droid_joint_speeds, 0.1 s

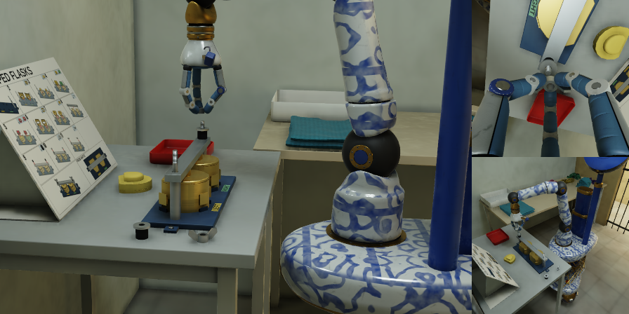R joints 27 6 3 96 -1 79 -14, 419 -163 173, 0 0 -100, 98 -18 0, 15, tips 0 -15 146, 14 7 145, -14 8 146. Torso joints 361. Base. Camera 222 1305 420, 8 -97 -24, -100 -8 2

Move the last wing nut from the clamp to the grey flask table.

[0.03, 0.41, -0.02, -0.40, 0.00, 0.00, -0.19, 1.00, 0.000, 0.000, 0.000, 0.000, 0.000, 0.000, 0.000, 0.000, 0.000, -0.001, 0.000, 0.000, 0.00]
